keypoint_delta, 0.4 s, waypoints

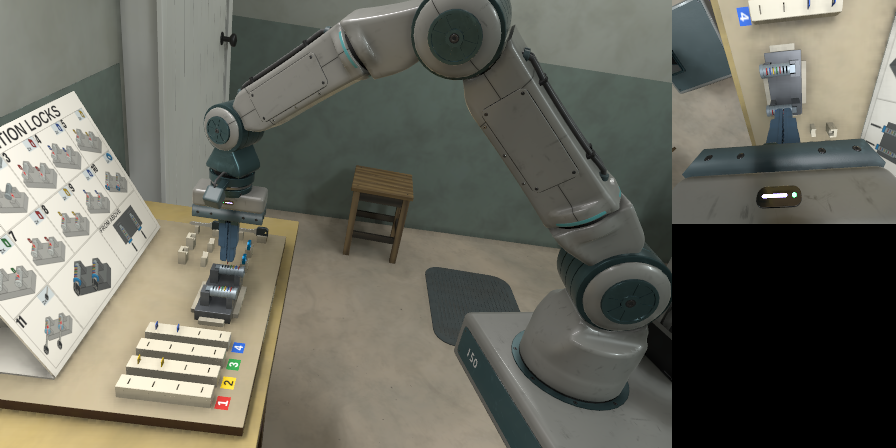R -118 465 723, -1 100 0, -100 -1 2, 0. Base. Camera 1390, 7 47 88, 99 -14 0

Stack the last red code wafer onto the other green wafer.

R501503502496500500505501500 B500500500
